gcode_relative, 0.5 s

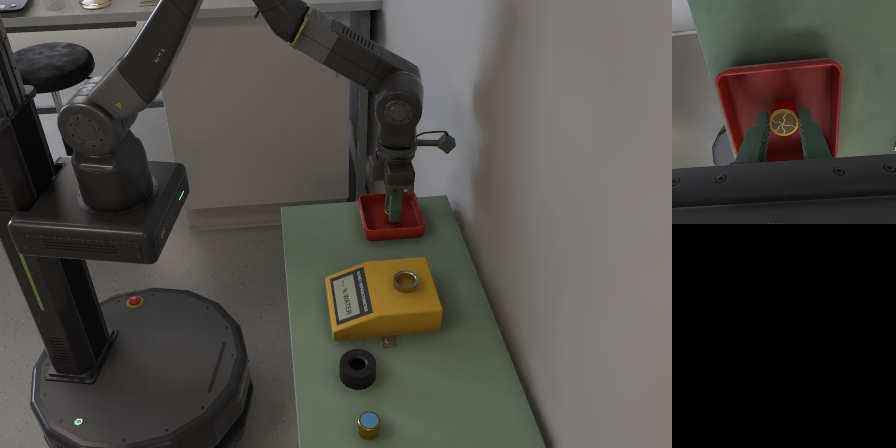R 636 -86 872, 0 0 -100, 21 -98 0, 29. Camera 643 -1080 1648, -9 77 -63, 99 11 0

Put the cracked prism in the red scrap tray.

G91 G1 X-0.2 Y-0.3 Z-0.3 A0.0 B0.2 C0.0 S51.8
